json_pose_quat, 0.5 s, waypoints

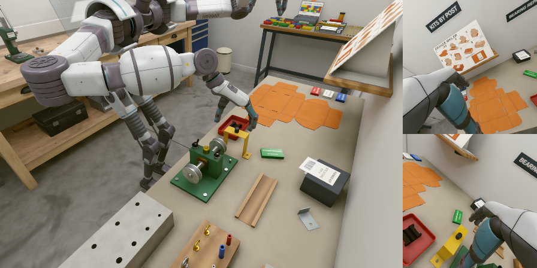R 701 -330 165, 1 1 -100, 100 8 1, 110, tips 21 -7 154, 33 123 155, 9 123 155. L 659 164 461, 0 0 -100, -100 0 0, 119, tips 22 14 152, 30 -130 154, 6 -130 154. Base. Camera 875 -1007 656, -32 71 -63, 91 42 0
{"right": {"position": [0.701, -0.330, 0.165], "rotation": [0.002, 0.678, 0.735, 0.007], "gripper": 0.110, "thumb": [0.021, -0.007, 0.154], "index": [0.033, 0.123, 0.155], "middle": [0.009, 0.123, 0.155]}, "left": {"position": [0.659, 0.164, 0.461], "rotation": [0.001, 0.707, -0.707, 0.001], "gripper": 0.119, "thumb": [0.022, 0.014, 0.152], "index": [0.030, -0.130, 0.154], "middle": [0.006, -0.130, 0.154]}, "base": [0.000, 0.000, 0.000]}

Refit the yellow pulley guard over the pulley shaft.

{"right": {"position": [0.709, -0.308, 0.161], "rotation": [0.005, 0.752, 0.659, 0.002], "gripper": 0.109, "index": [0.033, 0.122, 0.155]}, "left": {"position": [0.659, 0.164, 0.462], "rotation": [0.001, 0.707, -0.707, 0.002]}}
